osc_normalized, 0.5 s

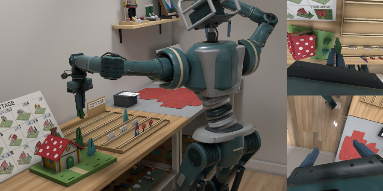R 361 -328 1258, 1 0 -100, 58 82 0, 110. L 283 542 1019, 2 -1 -100, 30 -95 1, 5. Base. Camera -1316 1148 1510, 83 -49 -26, -51 -86 -3

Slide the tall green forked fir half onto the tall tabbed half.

[0.000, 0.000, 0.000, 0.000, 0.000, 0.000, -1.00, -0.153, 0.162, -0.086, 0.004, 0.018, 0.076, 1.00, 0.000, 0.000, 0.000]
